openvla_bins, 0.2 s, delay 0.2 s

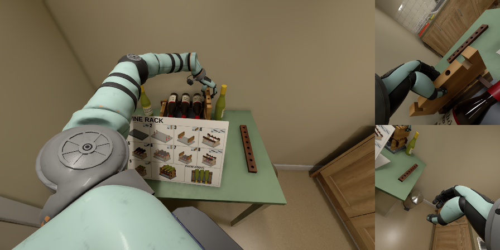R 422 190 206, 2 68 73, 33 -69 64, 26, tips 12 20 105, 20 59 105, 6 59 105. L 110 -151 734, 1 66 75, -100 -2 3, 17, tips 13 -24 104, 20 -53 105, 5 -54 105. Base. Head 42 46. Camera 639, -2 -68 -73

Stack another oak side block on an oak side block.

128 128 128 128 128 128 83 128 128 128 128 128 128 128 128 128 128 130 130 128 128 128 8 129 127 128 128 128 128 128 128 128 128 128 128 128 128
